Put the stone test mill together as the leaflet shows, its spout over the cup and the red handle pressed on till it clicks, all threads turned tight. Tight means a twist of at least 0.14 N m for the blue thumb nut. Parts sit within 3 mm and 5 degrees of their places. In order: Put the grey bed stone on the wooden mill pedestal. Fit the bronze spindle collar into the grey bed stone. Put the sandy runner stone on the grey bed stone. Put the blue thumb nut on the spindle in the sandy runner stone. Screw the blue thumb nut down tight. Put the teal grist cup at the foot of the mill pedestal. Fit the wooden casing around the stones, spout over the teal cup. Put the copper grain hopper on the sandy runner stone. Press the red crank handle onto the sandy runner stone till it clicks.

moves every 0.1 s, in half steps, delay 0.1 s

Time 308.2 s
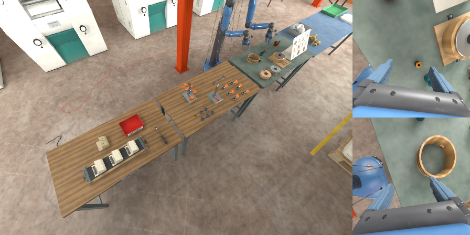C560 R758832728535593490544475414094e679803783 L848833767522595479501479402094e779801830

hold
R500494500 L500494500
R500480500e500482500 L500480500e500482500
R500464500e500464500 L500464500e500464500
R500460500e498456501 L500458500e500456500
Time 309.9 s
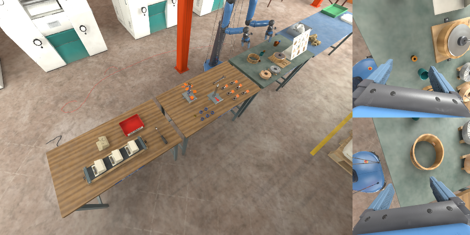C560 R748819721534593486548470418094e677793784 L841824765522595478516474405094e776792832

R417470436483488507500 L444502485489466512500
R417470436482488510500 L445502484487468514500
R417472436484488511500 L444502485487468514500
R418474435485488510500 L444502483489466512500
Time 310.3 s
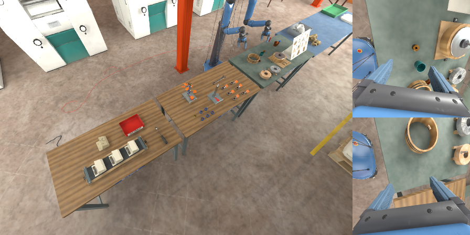C560 R729813707531593478558463427094e676793783 L829824762519595474542468415094e771793836

R417474433486490512500 L443502484490466514500
R416476431485490513500 L443502484489466515500
R417480429486488515500 L443502484489468515500
R418482430489488515500 L445502484491468516500
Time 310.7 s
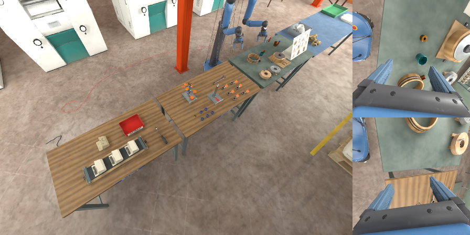C560 R711808692525592470567461437094e677793778 L816825758516594471566468432094e767793840

R419482429489490515500 L445502484491466516500
R419484429489490515500 L444502485490466517500
R418482430489488515500 L444502485490468517500
R416480431490488517500 L444502485493468517500
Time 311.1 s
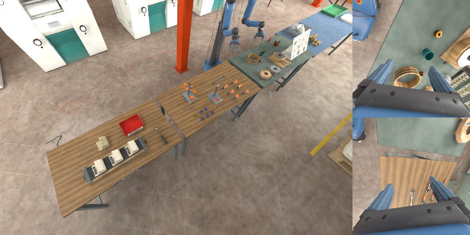C560 R693804677518592464576464446094e676791767 L804825755513594468584472454094e766793843

R416478434491490518500 L443502484493468517500
R415474437493490517500 L444502483493468517500
R416468441493490517500 L445502484494468519500
R414462445494490519500 L444502485494468519500
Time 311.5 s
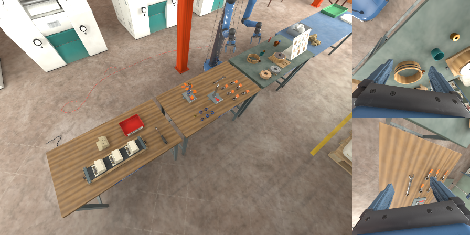C560 R672798661509591459586473457094e671786752 L790826751509593466597484481094e766793845

R414458450494490519500 L444500485494468519500
R414454453496490519500 L447500486495468518500
R413452455496490519500 L450502488497470517500
R414450457498490518500 L462502490497478514500
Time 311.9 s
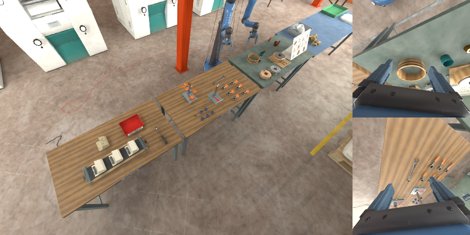C560 R655789651500590457592483464094e667782743 L779826748506593464600495502094e766793845

R416450459499490520500
R422452461499490520500
R432460465501492516500
R451470475501494512500
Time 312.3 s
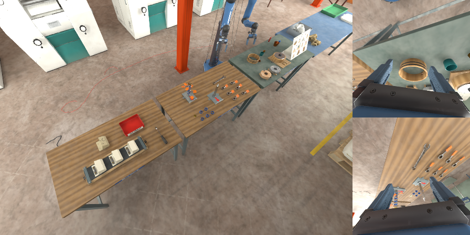C560 R637779642491590457596496471094e660773732 L775826747504593463600500509094e766793845

R478486489
hold
hold
hold
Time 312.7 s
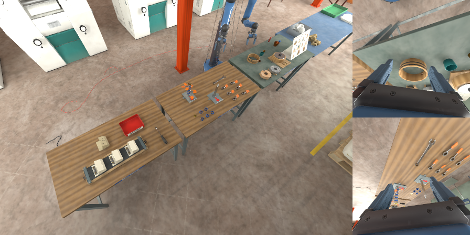C560 R632776639488589457596500473094e657770728 L776826747504593463600500509094e766793845

hold
hold
B501497498
B502490494
